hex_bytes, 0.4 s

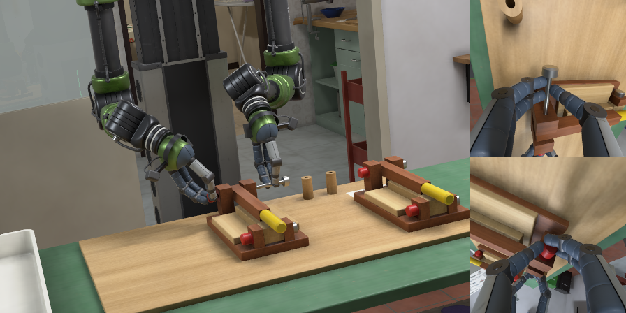R -117 502 1590, 49 87 1, -62 34 70, 7, tips 0 -13 145, 12 3 143, -12 18 146. L 27 499 1643, 8 97 -24, 31 -25 -92, 2, tips 0 10 144, 12 -9 146, -12 -9 146. Base. Camera 586, -3 26 97, 99 12 0

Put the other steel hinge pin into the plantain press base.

800800800800800800FFF80080080080080080080080080077A8007FE800800800FFF800800800800800800800800800800800800
